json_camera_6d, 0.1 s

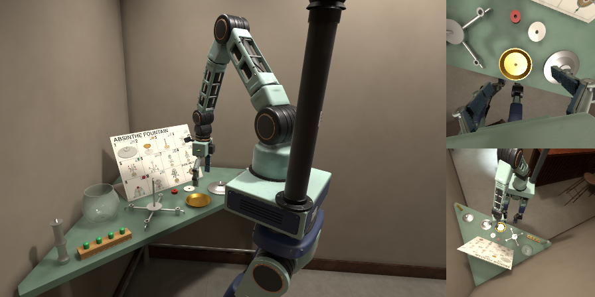R -94 134 1180, -5 94 35, 27 -32 91, 138. Base. Camera 658, 5 -94 -35
{"arm": {"position": [-0.094, 0.134, 1.180], "rotation": [-0.962, -0.137, 0.236, 0.269, -0.323, 0.907], "gripper": 0.138}, "base": [0.000, 0.000, 0.000]}

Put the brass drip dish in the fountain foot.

{"arm": {"position": [-0.100, 0.167, 1.182], "rotation": [-0.974, -0.126, 0.190, 0.222, -0.330, 0.917], "gripper": 0.138}, "base": [0.000, 0.000, 0.000]}
